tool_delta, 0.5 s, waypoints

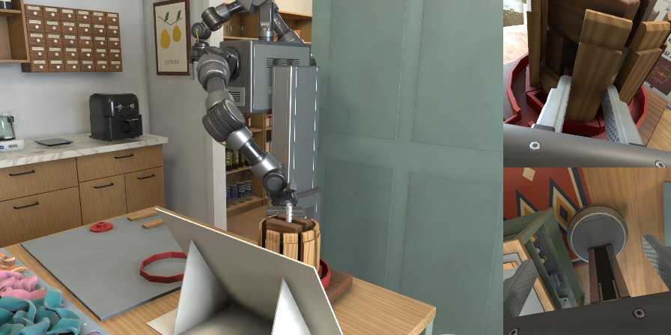R -230 42 2069, 0 100 0, 71 0 71, 110. L 95 452 1112, -3 26 -97, -100 0 3, 33. Base. Camera 563, 0 22 97, 100 0 0

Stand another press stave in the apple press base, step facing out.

R499500499500500500500 L500500500499499500515
